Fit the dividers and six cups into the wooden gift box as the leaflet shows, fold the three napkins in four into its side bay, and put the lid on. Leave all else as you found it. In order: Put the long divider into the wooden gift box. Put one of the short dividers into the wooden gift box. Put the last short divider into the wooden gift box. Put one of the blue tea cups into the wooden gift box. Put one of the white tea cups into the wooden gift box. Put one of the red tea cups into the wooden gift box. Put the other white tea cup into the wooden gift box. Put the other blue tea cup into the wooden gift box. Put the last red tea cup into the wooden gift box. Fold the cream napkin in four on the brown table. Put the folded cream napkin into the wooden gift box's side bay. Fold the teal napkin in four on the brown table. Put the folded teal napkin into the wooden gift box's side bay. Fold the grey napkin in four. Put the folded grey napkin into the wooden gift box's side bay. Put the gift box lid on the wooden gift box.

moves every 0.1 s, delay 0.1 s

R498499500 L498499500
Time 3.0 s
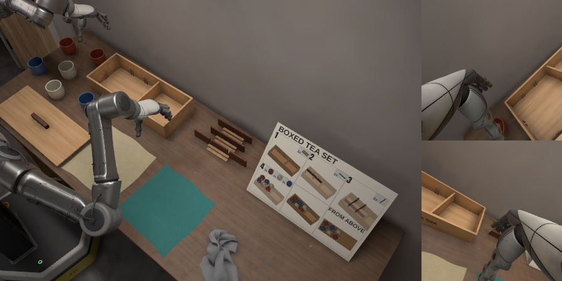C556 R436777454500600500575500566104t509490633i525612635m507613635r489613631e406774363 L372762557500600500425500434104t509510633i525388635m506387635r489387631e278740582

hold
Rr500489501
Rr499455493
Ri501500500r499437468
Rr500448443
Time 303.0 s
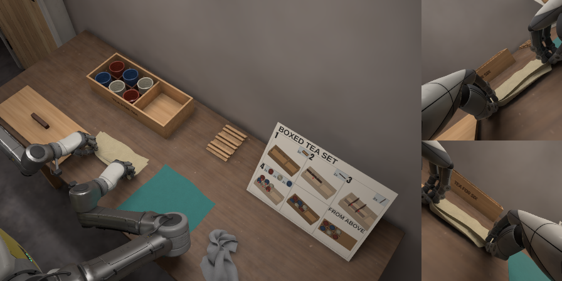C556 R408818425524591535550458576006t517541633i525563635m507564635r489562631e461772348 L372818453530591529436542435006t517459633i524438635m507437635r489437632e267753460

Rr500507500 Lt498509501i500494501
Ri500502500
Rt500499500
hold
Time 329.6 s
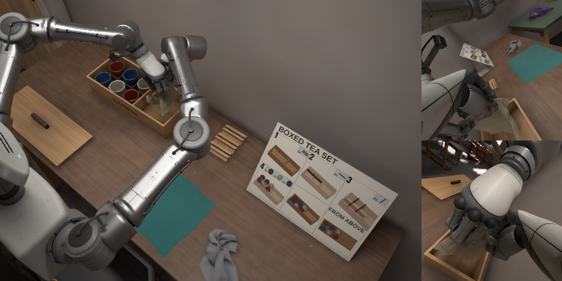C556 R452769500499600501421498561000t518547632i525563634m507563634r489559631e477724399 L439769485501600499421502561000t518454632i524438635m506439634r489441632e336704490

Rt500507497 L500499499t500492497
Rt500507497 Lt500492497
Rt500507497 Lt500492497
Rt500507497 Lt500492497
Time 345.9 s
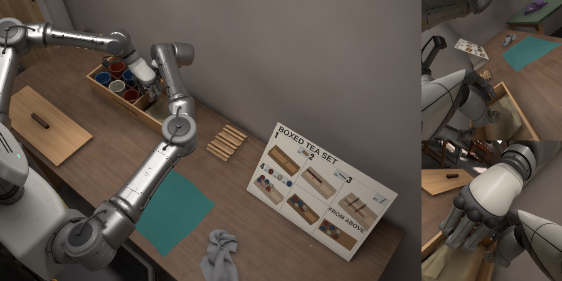C556 R441785507499600500421499561031t515527635i525574636m507574635r489575631e467732405 L429784492501600498421502561031t515473634i525425635m507426635r489425632e328712491

B469476495
B461470494
B455466493
B452464492
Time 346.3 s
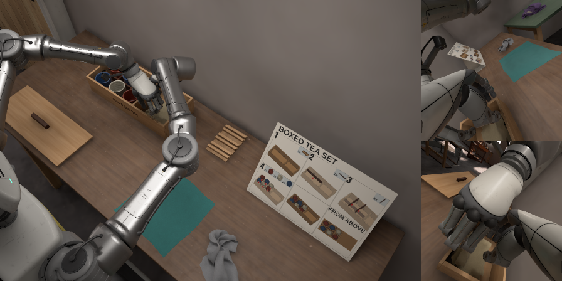C556 R444784484499600501422498563031t515527635i525574636m507574635r489575631e469732383 L431783469501600499422502563031t515473634i525425635m507426635r489425632e330711471

B453464492
B456466493
B462471494
B470477495
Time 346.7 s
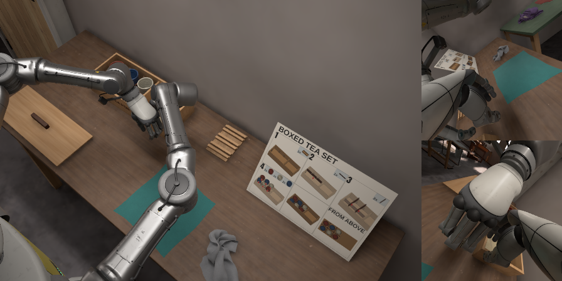C556 R446783456499600501424498564031t515527635i525574636m507574635r489575631e468732357 L433783441501600499424501565031t515473634i525425635m507426635r489425632e332712448

B481485496
B492494498
hold
hold
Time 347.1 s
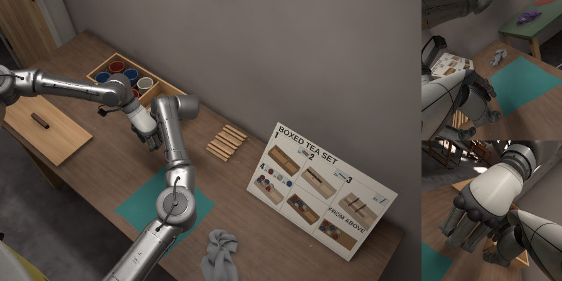C556 R447784452499600501424498565031t515527635i525574636m507574635r489575631e468733350 L434784437501600499424501565031t515473634i525425635m507426635r489424632e333712441

hold
hold
hold
hold
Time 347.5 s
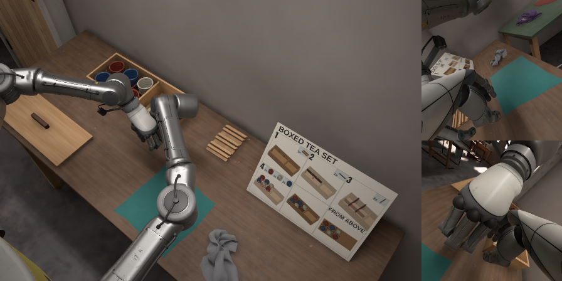C556 R446784452499600501424498565031t515527635i525574636m507574635r489575631e468732350 L434783437501600499424502565031t515473634i525425635m507426635r489424632e333712442

hold
hold
hold
R503499493500502500500 L499500496500498500500t500501500i500499500m500498500r500499500
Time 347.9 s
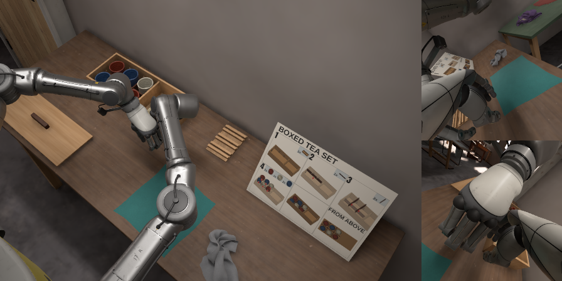C556 R446784452499600501424498565031t515527635i525574636m507574635r489575631e468732350 L434784437501600499424502565031t515473634i525425635m507426635r489424632e333712442

R507501487500505500500t499496500i500504500m500503500r500503500 L498501495500495500500t499505500i500495500m500495500r500495500
R511502481501508500500t499493500i500507500m500507500r500507500 L496503493500491500500t499508500i500492500m500492500r500492500
R514503476501510500500t498490500i500510500m500510500r500510500 L495504492501489500500t498510500i500490501m500490500r500490500
R517504472500512500500t498489500i500510500m500511500r500510500 L494505491501487500500t498511499i500489500m500489500r500490500
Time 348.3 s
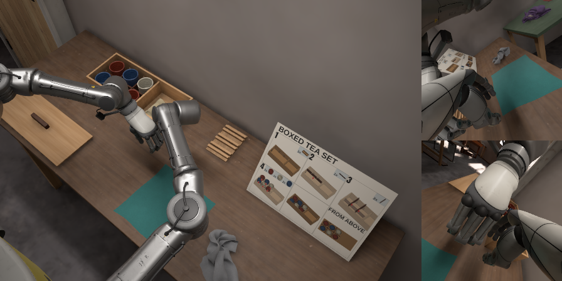C556 R451785446499600502431498573044t514521635i525581636m507581635r489582631e479731341 L432786435501600499417501555047t513481634i525417635m507417635r489416632e329709441

R518505470500513501500t498489499i500511500m500511500r500510500e527491470 L494505490500486500500t498510500i500490500m500490500r500490500
R518505470500513501500t499492499r500508500e524491469 L493505490500486500500t499507500e498482494
R518505470500513500500e521493470 L493506490501486500500e501478492
R518505470500513500500e519493471 L494506490501486499500e506474489
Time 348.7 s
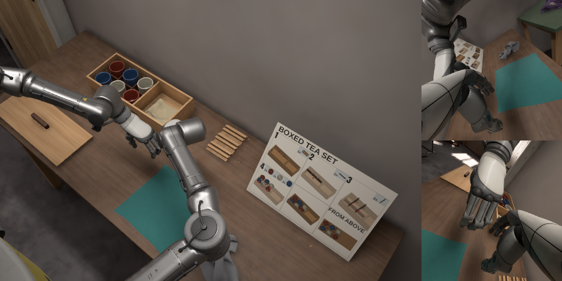C556 R459788433500600502447498585066t512510634i525592636m507592635r489593631e490726326 L429788432501600500407501536067t512491634i525408635m507408635r489407632e327700438

R517505471500513501500e516493473 L495506490500486499500
R514504476500511501500 L496504492500488500500e518470483
R511504480500508500500 L497504493501491500500e514481488
R509504482500508500500 L497505493500492500500e503500500
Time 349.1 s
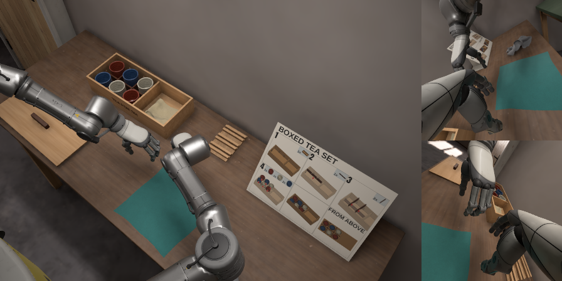C556 R466790422499600502464498593066t512509634i525592636m507592635r489593631e496723314 L428791428501600501402501518067t512491634i525407635m507407635r489407632e332688431

R508505480499510500500 L497508489499490500500e488525515
R507507477499512500500 L497510489500487500500
R504509475500514500500 L499510490500486499500
R502511475500515500500 L501509490500486499500
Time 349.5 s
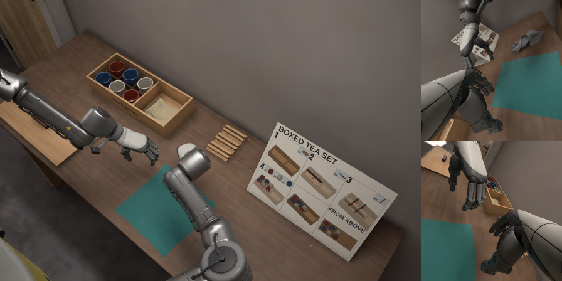C556 R468793413500600502480498598066t512509634i525592636m507592635r489593631e500723305 L427795425501600500400501502067t512491634i525407635m507407635r489407632e325701438

R500511475500516500500 L502510489500486499500
R498512475499516500500 L503511489500486500500
R496512476499516500500m500501500 L503511489500486500500
R496512477500516500500 L502511489500486499500
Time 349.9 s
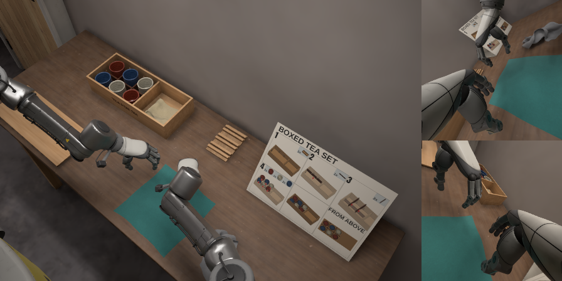C556 R468798403500600502504498600067t512509634i525592636m507592635r489593631e503729297 L428799420501600500402501480067t512491634i525407635m507407635r489407632e326712442

R496512477500515500500 L502511489500486499500
R497512476499515500500 L502511489500486500500
R497512476499516500500e502510494 L502511489500486500500
R497512476500516500500 L502511489500486500500
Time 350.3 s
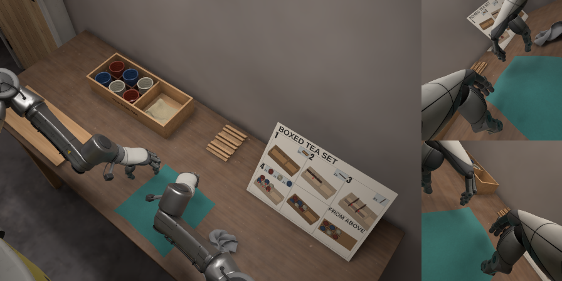C556 R467804393500600502528498596067t512509634i525592636m507593635r489593631e505736292 L429804416501600500409501459067t512491634i525407635m507407635r489407632e332720444

R496512477500515500500 L501511489501486500500e523511499
R496513477499515500500 L501511489501486501500
R497512478499515500500 L502510489500487501500
R497510479499514500500 L502510490500488500500
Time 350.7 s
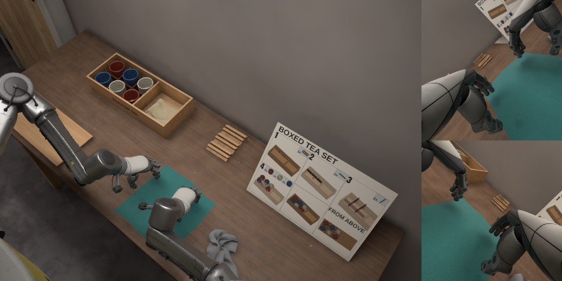C556 R465809383500600502550498587067t512509634i525592636m507593635r489593631e506742289 L430809411501600500419501441067t512491634i525407635m507407635r489407632e341724443

R497508483499511500500 L501507492501490500500
R497506488499508500500 L500505494500493500500
R498504493499504500500 L500503496500496500500
R499501497
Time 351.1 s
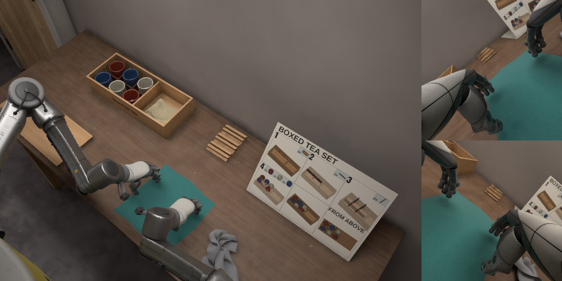C556 R465812378500600501560499580067t512509634i525592636m507593635r489593631e506745289 L431812409501600500427501432067t512491634i525407635m507407635r489407632e346728442

R499499499
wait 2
L499499500
R499499500
R498500501 L499499501
hold
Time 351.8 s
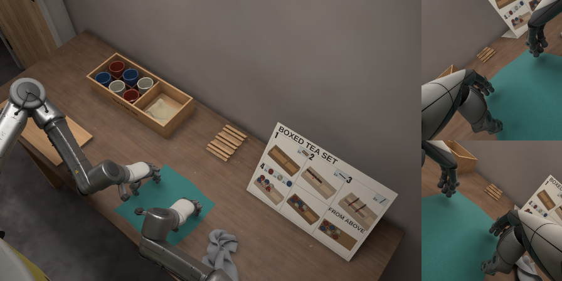C556 R464812378500600501560499580067t512509634i525592636m507593635r489593631e506745289 L431812409501600501427501432067t512491634i525407635m507407635r489407632e346728442

hold
hold
R500501499 L499501499
R499503499 L498504499
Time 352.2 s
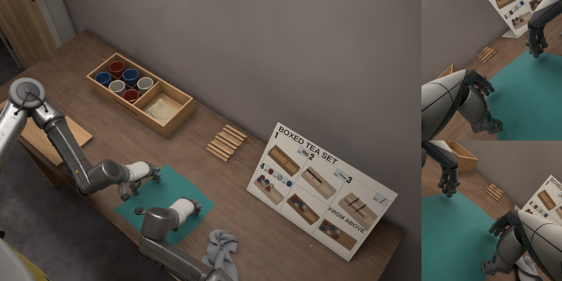C556 R464813378500600501560499580067t512509634i525592636m507593635r489593631e506746289 L431812409501600501427501432067t512491634i525407635m507407635r489407632e346728443

R499506500 L499507500
R499509500 L499509500
R499510499e499506502 L499510499
R499510499e499505502 L499510498
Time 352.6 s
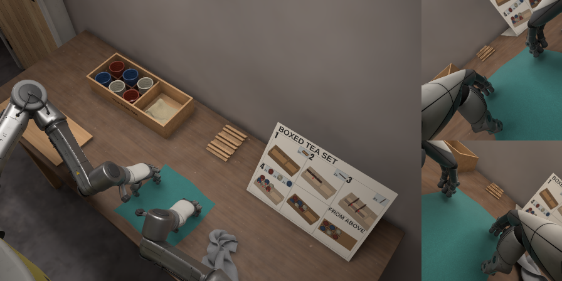C556 R464816378500600501560499580067t512509634i525592636m507593635r489593631e505748290 L431816409500600501427501432067t512491634i525407635m507407635r489407632e346731443

R499507499 L499507499
R499505499 L499505499
R499504500 L499505499
R500504500 L499504500
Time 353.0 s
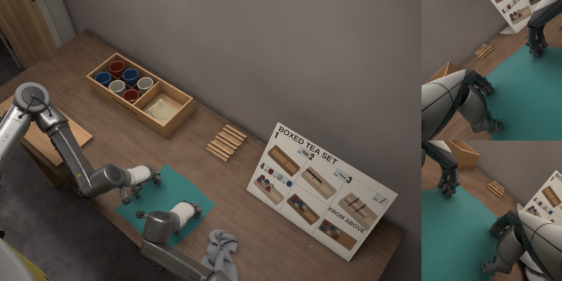C556 R464819378500600501560499580067t512509634i525592636m507593635r489593631e505750290 L430819409501600501427501432067t512491634i525407635m507407635r489407632e347734443

R500503499 L499503500
R499502499 L499502499
R499501499 L499501499
R499501499 L499501500
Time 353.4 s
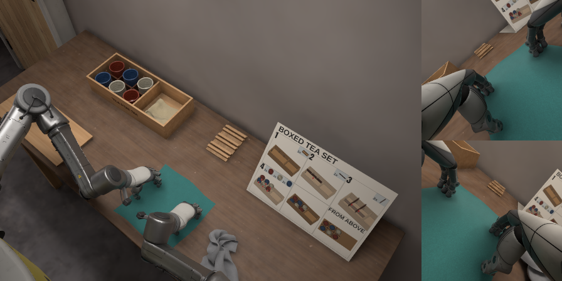C556 R464821378500600501560499580067t512509634i525592636m507593635r489593631e505751290 L430820409501600501427501432067t512491634i525407635m507407635r489407632e347735443

hold
R499501500
hold
Rm499499500
hold
Lt500499499
Rt500502501i500499500m500498501r500498500 Lt500498499i500502500m500501500r500501500
Rt500505500m500499500r500496500 Lt500494500i500503500r500505500
Rt501510500i500496500m500498500r500495500 L499501499t501489500i500507500m500504500r500507500
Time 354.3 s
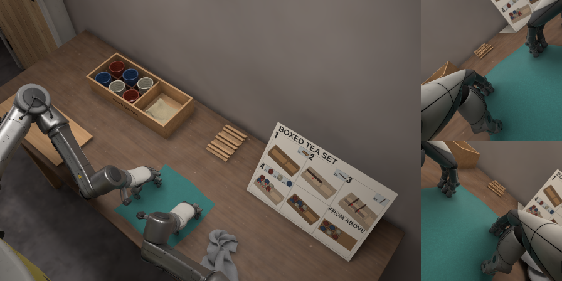C556 R464820378500600501560499580066t512510634i525591636m506592635r489591631e505751290 L431821409501600501427501432065t512489633i525409635m507408635r489408632e347735443

Rt501516499i500494500m500496500 Lt501487500i500507500m500505500
Rt501514499i500493500m500495500r500497500 Lt500491500r500504500
Rt500508499i500495499m500495499r500495500 Lt500495500i500503500m500504500r500505500
Rt499502500m500497500r500496500 Lt500498500m500502500r500504500
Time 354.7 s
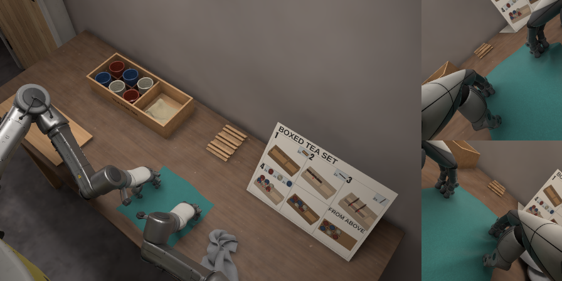C556 R464821378500600501560499580045t514524633i525584635m506587635r489585631e505751290 L431820409501600501427501432051t513482634i525415635m507414635r489416632e347735443

Rt498495501i500501500m501500500r500501500 Lt499501500i500499500m499500500r500499500
Rt498490501i500505501m500502501r500504500 Lt499504500i500496500m500497500r500494500
Rt498489500m500503500r500505500 Lt499506500r500493500
Rt498489500i500503500m500502500 Lt499506500i500496500m500497500
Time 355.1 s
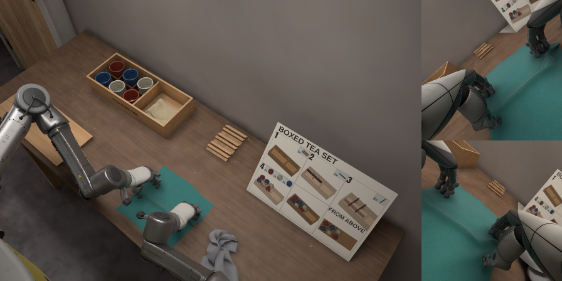C556 R464821378500600501560499580054t513518634i524588636m506588635r489588631e505751290 L431821409501600501427501432054t513483634i525413635m506412635r489412632e347735443

Rt499491500 Lt499507500i500497500
Rm500501500 Lt499506500
Rt499496500 Lm500499501
Rt500503500i500499499m500500501r500497500 Lt500499500i501500500r500503500
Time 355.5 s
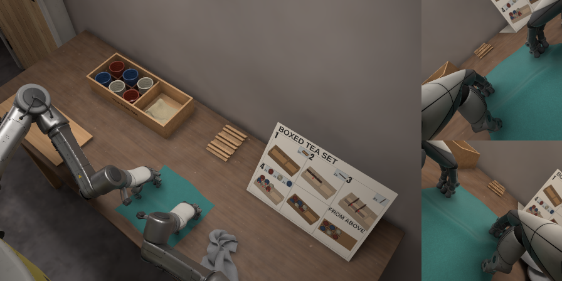C556 R464821378500600501560499580062t512510634i525589635m506589635r489589631e505751290 L431821409501600501427501432062t512489634i525410635m506411635r489410632e347735443

Rt501510500i500496500m500498500r500494500 Lt501492500i500504500m500501500r500506500
Rt501516499i500493500m500496500 Lt501486499i499507500m500503500
Rt501516499i500493500m500495500r500496500 Lt501484498i499508499m500504499
Rt501514498i500493499m500494499r500496500 Lt501485498i500507499m500505499r500503500
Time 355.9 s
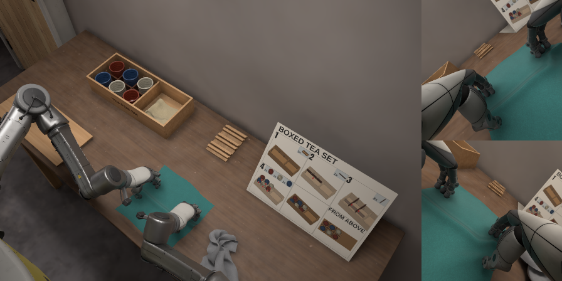C556 R464821378500600501560499580044t514524633i525582635m507586635r489584631e505751290 L431821409501600501427501432046t514477633i524416635m506413635r489416632e347735443

Rt500506499m500495499r500495500 Lt500492500i500506500m500505500r500505500
Rt499501500i500497500m500496500r500494500 Lt499499500m500504500r500505500
Rt499497501m500497501r500495500 Lt499502501m500503501r500505499
Rt499497501 Lm500503500r500504499
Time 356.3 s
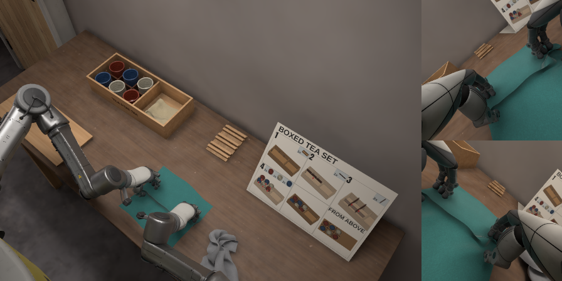C556 R464821378500600501560499580034t515529633i525578635m507581635r489577631e505751290 L431821409501600501427501432035t515471633i525420635m506418635r489421632e347735443

Rt499496501i500501500m500500501r500501500 Lt499504501i500501500m500501500r500501500
Rt498493501i500504500m500502500r500505500 Lt499507501i500497500m500498500r500496500
Rt498490501i500506500m500504500r500508500 Lt498510501i500496501m500497501r500493500
Lt498510500i500496500r500494500
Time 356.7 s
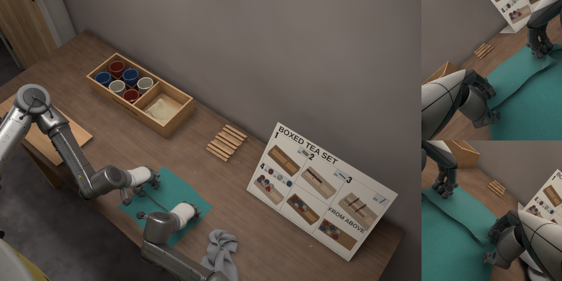C556 R464821378500600501560499580041t514524634i525582635m507582635r489581631e505751290 L431821409501600501427501432040t514475634i525419635m506418635r489419631e347735443

Rt498491500 Lt498510500i500496500
Rt499492500 Lt499507500m500499500
Li500499500m500498500
Rt500499501i500499501m500499501r500498500 Lt500499501i500502500m500501500r500501500
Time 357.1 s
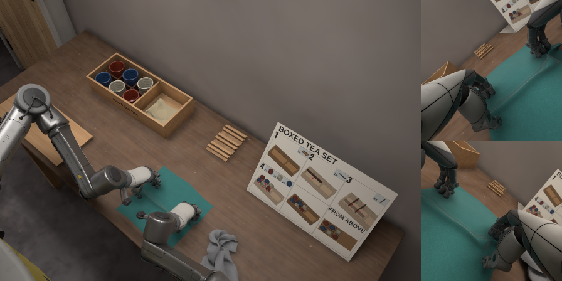C556 R464821378500600501560499580051t513517634i525584635m507583635r489584631e505751290 L431821409501600501427501432051t513484634i525416635m506417635r489416631e347735443

Rt500503500i500499500r500496500 Lt500496500r500504500
Rt501509500i500496500m500498500r500495500 Lt501490499i500504499m500503499r500506500
Rt501515498i500493499m500496499r500496500 Lt501485498i500507499m500504499
Rt501515498i500493499m500495499r500497500 Lt501485498i499507499m500504499r500503500
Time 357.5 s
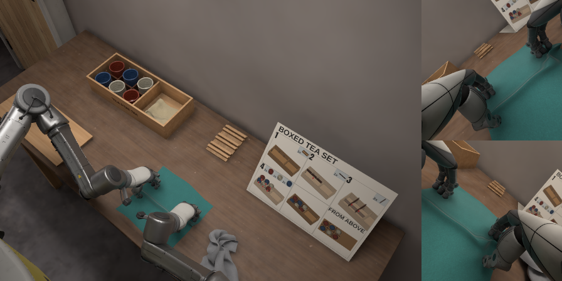C556 R464821378500600501560499580041t514523634i525580635m507581635r489579631e505751290 L430821409501600501427501432040t514476633i525420635m506420634r489421631e347735443

Rt501513498i500493499m500495499r500496500 Lt500489498i499506500m500504500r500503500
Rt500505500i500496500r500496500 Lt500495499m500504500r500504500
Rt499499500i500498500m500497500r500495500 Lt499500500i500503500r500505500
Rt499497501r500496500 Lt499503501i500501500
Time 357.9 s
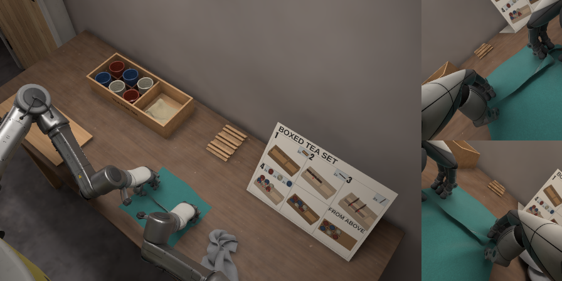C556 R464821378500600501560499580026t516533632i525574634m507576634r489574631e505751290 L431821409501600501427501432025t516467632i524425635m506425634r489427631e347735443

Rt499497501m500499501r500498500 Lt499504501
Rt499495501i500502501m500501501r500502500 Lt499506502i500499501m500499501r500498500
Rt498491501i500504501m500502501r500506500 Lt499507502i500497501m500497501r500494500
Rt498491502i500504501m500503501r500506500 Lt499507501i501496501m500497501r500494500
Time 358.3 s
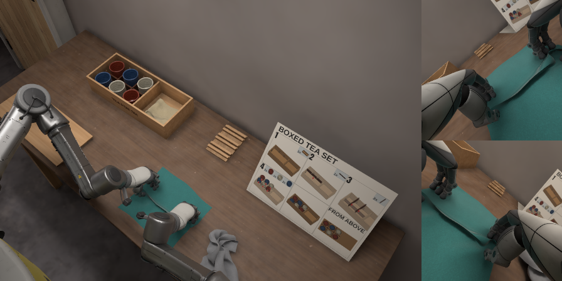C556 R464821378500600501560499580032t515528633i525576635m507576635r489576631e505751290 L431820409501600501427501432031t515472634i524424635m506423635r489424631e347735443

Rt499492501i500504500 Lt499507500
Rt499493501i500503500 Lt499507500i501497500
Ri500501500m499502500 Lt499506501i500497500m500499500
Rt499494500
